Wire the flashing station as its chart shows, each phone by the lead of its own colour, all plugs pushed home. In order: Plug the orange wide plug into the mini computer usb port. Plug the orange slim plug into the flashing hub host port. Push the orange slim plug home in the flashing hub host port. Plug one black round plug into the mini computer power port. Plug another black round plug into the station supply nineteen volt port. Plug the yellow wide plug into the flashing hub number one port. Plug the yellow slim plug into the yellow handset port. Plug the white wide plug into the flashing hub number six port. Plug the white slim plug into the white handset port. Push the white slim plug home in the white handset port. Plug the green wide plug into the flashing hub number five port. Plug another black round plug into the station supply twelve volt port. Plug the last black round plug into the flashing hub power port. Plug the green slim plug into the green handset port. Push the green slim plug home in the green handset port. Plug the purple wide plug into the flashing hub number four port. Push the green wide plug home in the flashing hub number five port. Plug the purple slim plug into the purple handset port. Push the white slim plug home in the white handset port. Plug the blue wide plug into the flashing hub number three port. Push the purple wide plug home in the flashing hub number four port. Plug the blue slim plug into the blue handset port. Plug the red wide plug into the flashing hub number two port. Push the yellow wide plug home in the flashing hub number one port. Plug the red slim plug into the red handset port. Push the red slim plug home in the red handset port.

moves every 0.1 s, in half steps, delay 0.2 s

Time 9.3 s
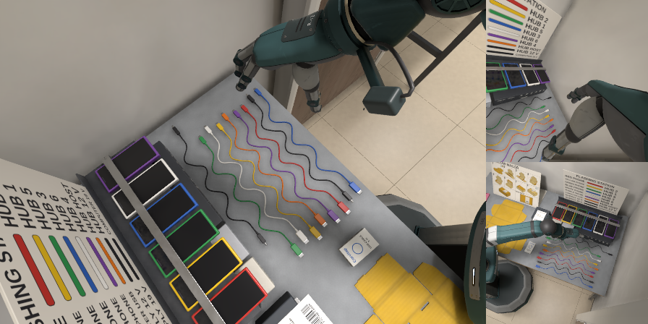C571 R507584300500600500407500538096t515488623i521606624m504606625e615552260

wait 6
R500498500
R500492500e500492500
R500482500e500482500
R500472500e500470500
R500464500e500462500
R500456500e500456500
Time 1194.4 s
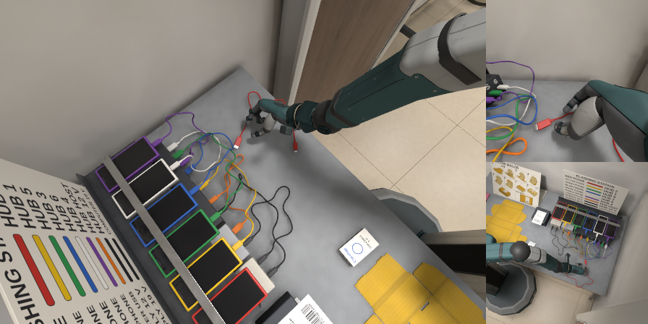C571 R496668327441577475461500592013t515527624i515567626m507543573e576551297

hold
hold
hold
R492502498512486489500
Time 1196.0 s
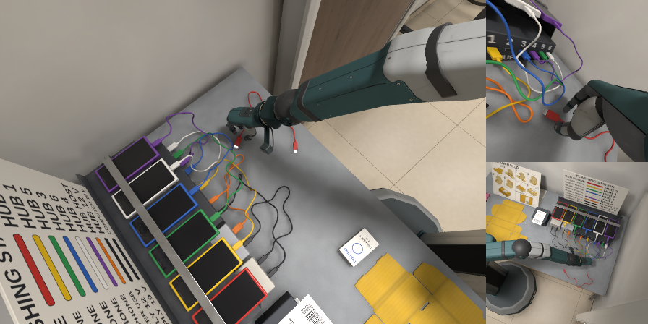C571 R487672323495600495412497547013t515527624i515567626m507543574e573556292

R497516499
R500516500500500500500
R500516500t500503501i501493500
R500510500
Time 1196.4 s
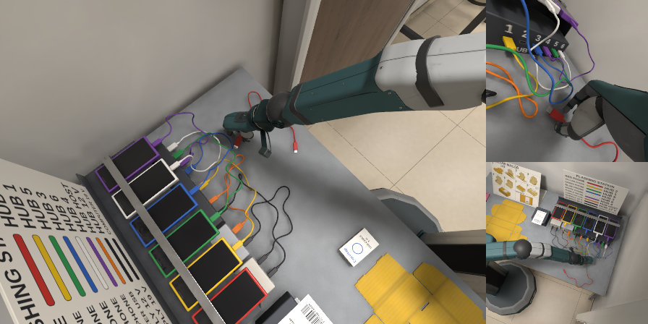C571 R486675323500600500408500538013t515527624i515567626m507543574e573561291

Rt500504500i501493499
Rt500505500i501491499
Rt500506500i501491499
hold
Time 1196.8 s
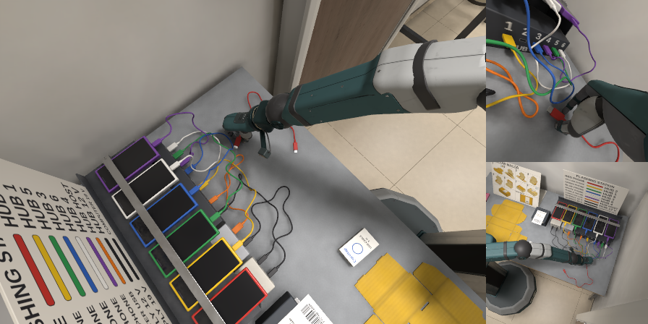C571 R485676323499600500407499538009t515530625i515564626m507543574e573563291

Rt500501500
Rt500504498i501491497
Rt500508497i502487496m500500497
hold
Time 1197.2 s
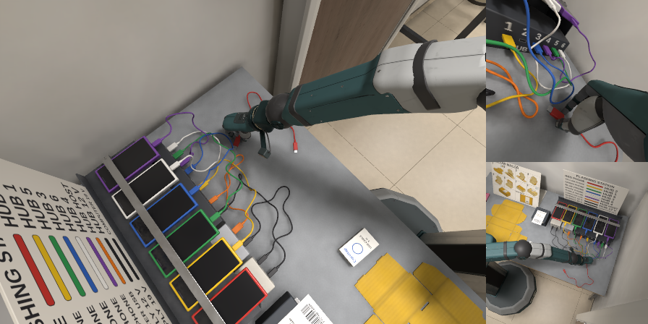C571 R485676323499600500408499538004t515533625i515562627m507544574e573563291

Rm500500497
Rt501508498m500500497
Rm500500497
Rm500500497
hold
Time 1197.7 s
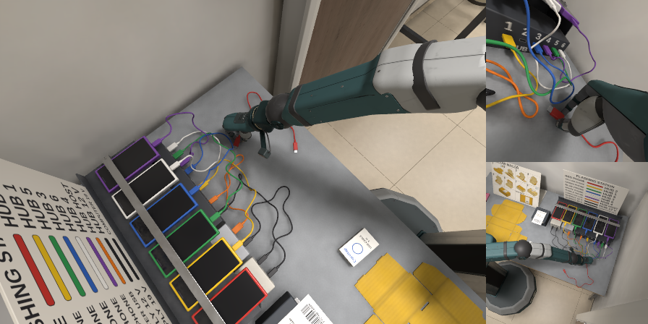C571 R485676323499600500408499538003t515534624i515560626m507544570e573563291

R504508500497502499500m500500497
R503506501490514503500
R500506504482528508500
R499506507475538513500t501507498i502489497m500501498
R500504509474540514500i501491497
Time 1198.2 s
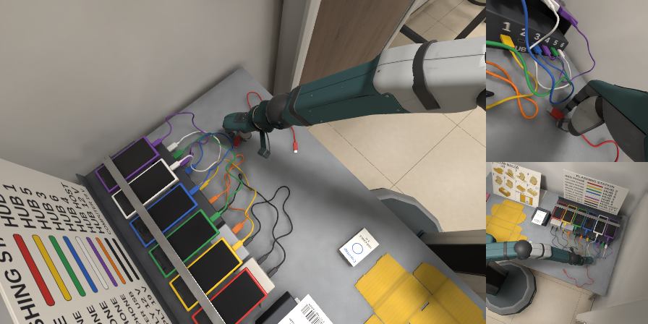C571 R485676323498600498409499541003t515534624i515560626m507544566e573563291

R500504509475538516500
R499506510477538520500
R500506509478536521500
R502508508477536524500
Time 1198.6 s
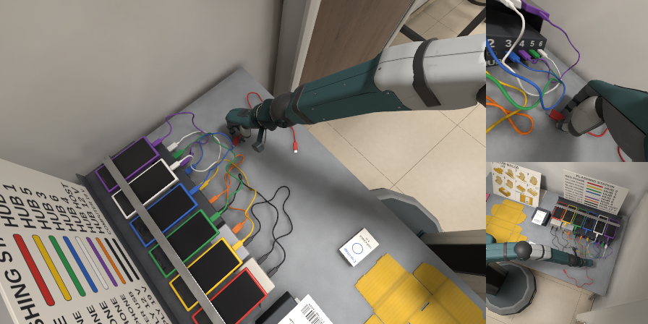C571 R485676324486598483423500564004t514532625i516558626m507545564e573563293

R501510506479534528500
R502510508480534529500
R504512507479532532500
R506512506480530534500t502509498i501493498
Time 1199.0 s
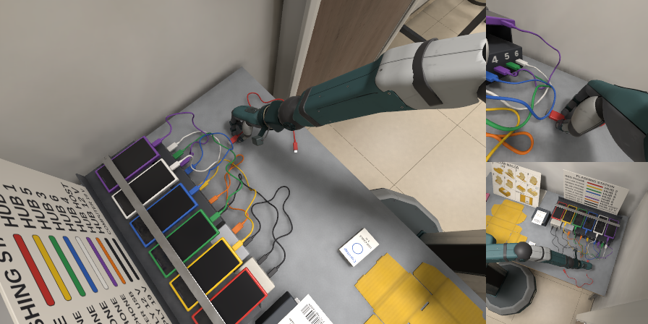C571 R484676325465590475441500581004t514532625i516558626m507545564e574563294

R505514504482526537500
R503514505483524539500
R505514504484522541500
R505516504485518540500
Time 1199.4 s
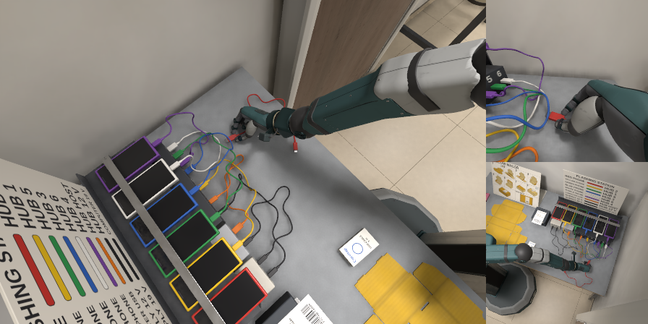C571 R484677326440575473459500591004t516532625i516558626m507545564e574567294

R504516503490512528500
R504516503494506515500
R501514502
hold
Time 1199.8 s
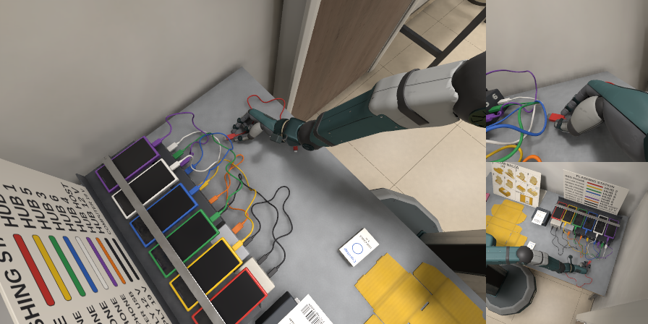C571 R484677327420555476470499595004t517531625i516557626m507545564e575575294

hold
R500512500495502496500t498509498i500496499
R500512500493502495500t498508498m500499501
R501512502492502493500i500497499m500499502
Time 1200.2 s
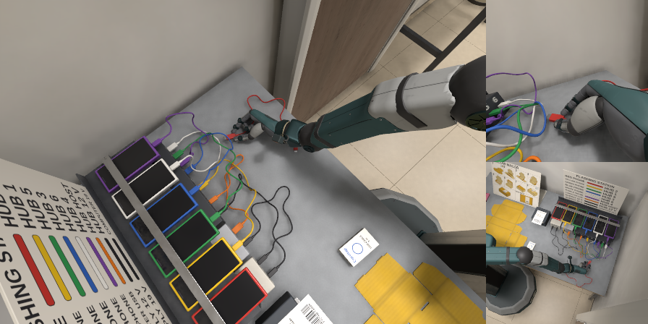C571 R484678327418552476471499596005t518531625i516557625m507545564e575577294

R501512502492502493500t499508498
Rm500500502
Rt499508498
Rm500500502
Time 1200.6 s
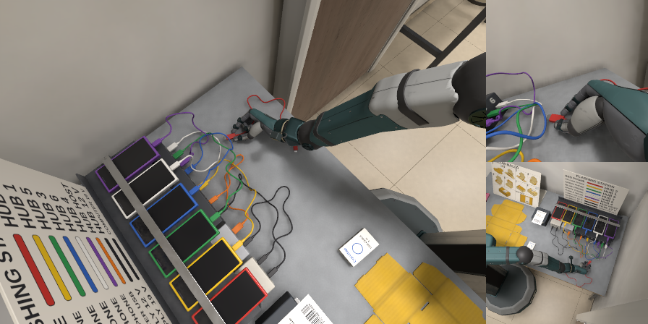C571 R483677327419554475473504596005t517530625i516557625m507544566e575575294

Rt499507498
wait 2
R502510499501500497500i500498500
R502508499504498500500
R502504499507496501500m500500501
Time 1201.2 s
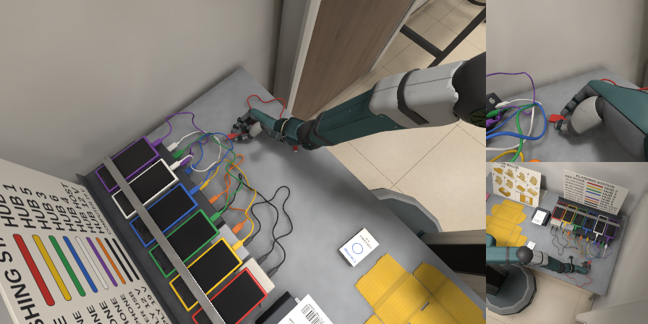C571 R483677327420554475473505596005t516530625i516556625m507544568e575575294

R502502499507496501500t499506499
Rt500502500i500499500m499500500
Rt500498500i500500499m500500499
R500502500500500500500t500496500i500502499
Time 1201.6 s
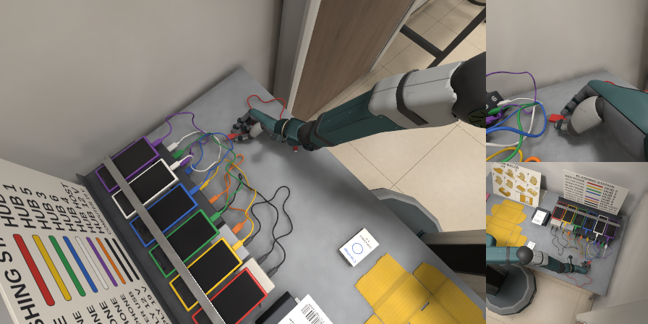C571 R484677327420555475471500596005t517530625i516557626m507544569e575575294

Rt500494499i500505499
Rt498493500i499510500m500500502
Rt498494499i499511500m500499504
Rt497496499i498510500
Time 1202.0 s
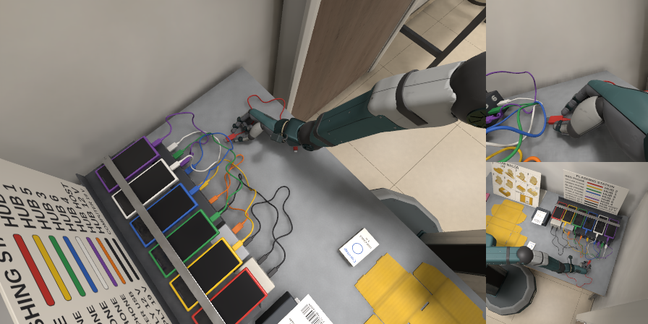C571 R484678327420555475471500596010t517527625i516560625m507544568e575575294

Rm500499503
Rt498500500i499505500m499500503
Rt499505500i500499500m499501501
Rm500501499
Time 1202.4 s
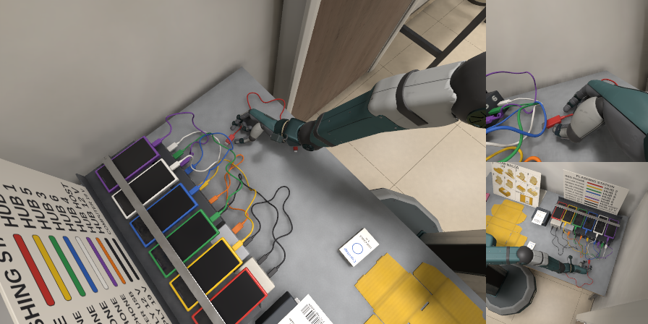C571 R484677327420555475471500596018t516523624i515569625m507543572e575575294

Ri500497500m500500497
Rm500500497
R500500500
R500492500
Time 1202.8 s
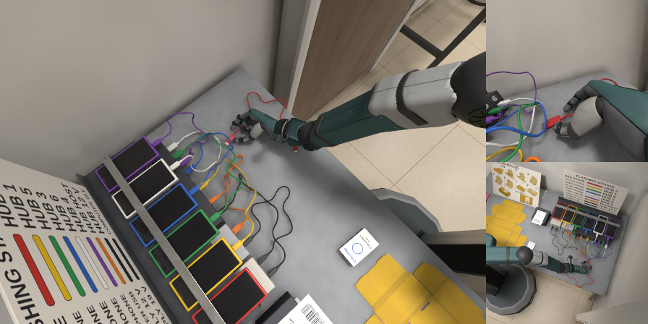C571 R484677327420555475471500596015t516526624i515569625m506544572e575575294

R501484502m500500499
R504476503503498496500t500501500i500499500
R508476502504498491500
R517476502506494483500i500501500m500500505
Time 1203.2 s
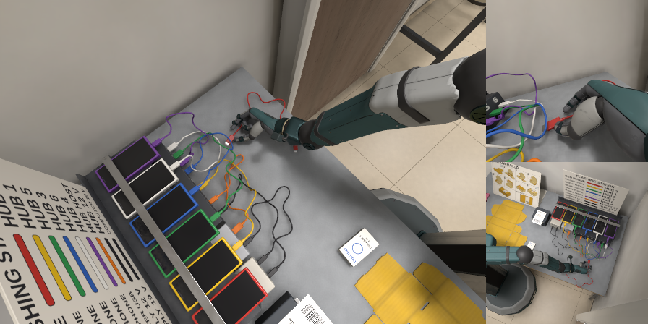C571 R484676327420555476471500596013t515527624i515567625m506543570e575573295

R523480505508492477500t500502500i500499500m500500503
R526480506509492475500t500501500i500499500m500500504
R526480506511490474500t500501500m500500499
R524480507511488474500t500501500m500500498
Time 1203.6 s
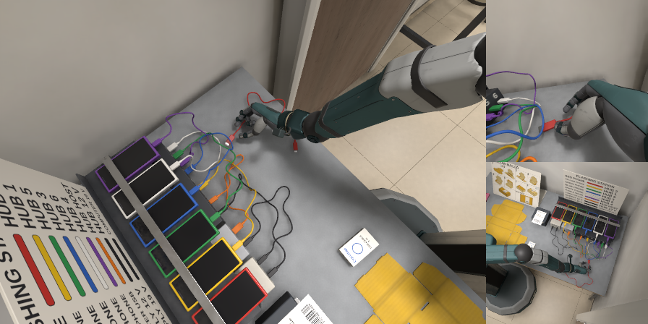C571 R488671328429566476467499594011t515529624i515567625m506543572e575564296

R522482506507490476500t500498501i500501501m500500501
R514488504503494485500
hold
Rt500499500
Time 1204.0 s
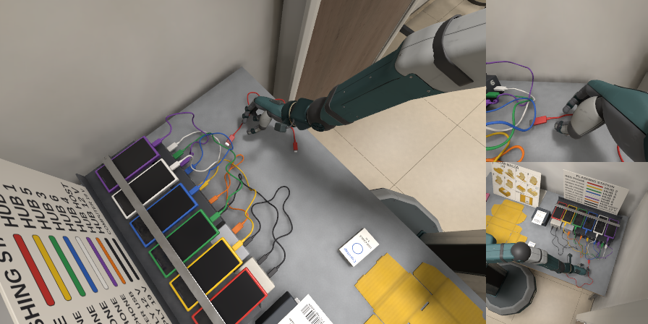C571 R493668329443578475460500592011t515528624i516567625m506543572e576553297

R500500500
hold
R500500500
R498500501
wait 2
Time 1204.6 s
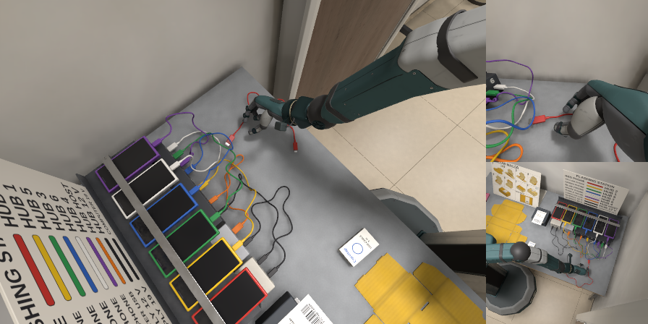C571 R494668329444579475460500592013t515527625i516567626m506543574e576552297

hold
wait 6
R488502495511486487500
R474504489521470477500
R465506487528462471500
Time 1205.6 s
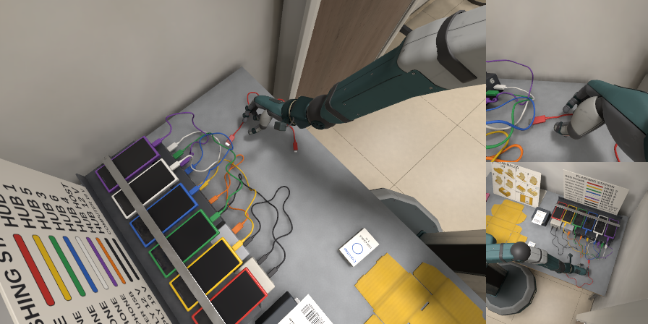C571 R493668329444579475460500592013t515527625i516567626m506543574e576552297

R465508487528460471500
R468506488526460472500
R468506488524460473500
R467508486524458473500
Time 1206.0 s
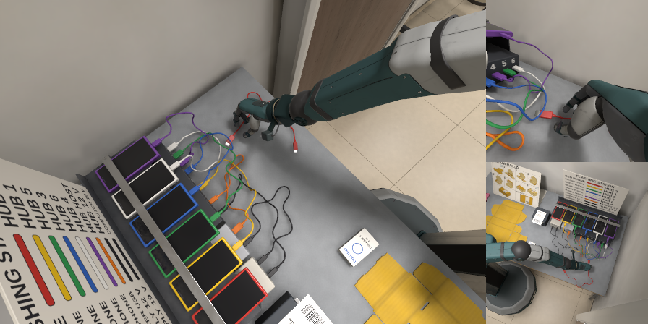C571 R488670327468593480436495577013t515527625i516567626m506543574e575554295

R469508485522458474500
R473510488520462478500
R478512489516468484500
R486516492510480490500
